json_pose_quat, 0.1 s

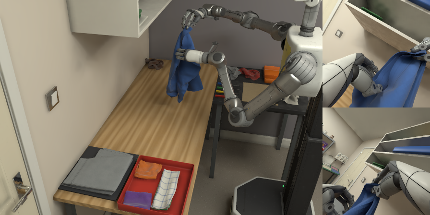R 666 -140 602, 39 66 -64, 33 55 76, 0, tips 17 42 134, 27 56 136, 2 53 135, -11 44 128. L 677 -91 471, 65 -71 -26, -76 -61 -24, 28, tips 15 -29 134, 25 -74 135, 6 -73 135, -11 -73 132. Base. Camera 378 1663 1195, 20 -83 -53, -97 -24 0
{"right": {"position": [0.666, -0.140, 0.602], "rotation": [0.111, 0.239, 0.875, 0.407], "gripper": 0.000, "thumb": [0.017, 0.042, 0.134], "index": [0.027, 0.056, 0.136], "middle": [0.002, 0.053, 0.135], "ring": [-0.011, 0.044, 0.128]}, "left": {"position": [0.677, -0.091, 0.471], "rotation": [0.175, 0.680, -0.408, 0.583], "gripper": 0.028, "thumb": [0.015, -0.029, 0.134], "index": [0.025, -0.074, 0.135], "middle": [0.006, -0.073, 0.135], "ring": [-0.011, -0.073, 0.132]}, "base": [0.000, 0.000, 0.000]}

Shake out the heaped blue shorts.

{"right": {"position": [0.666, -0.140, 0.603], "rotation": [0.111, 0.239, 0.875, 0.406], "thumb": [0.023, 0.084, 0.109], "index": [0.018, 0.028, 0.121], "middle": [0.006, 0.041, 0.128], "ring": [-0.011, 0.047, 0.129]}, "left": {"gripper": 0.021, "thumb": [0.016, -0.034, 0.134], "index": [0.025, -0.070, 0.135], "middle": [0.006, -0.069, 0.135], "ring": [-0.011, -0.067, 0.132]}}
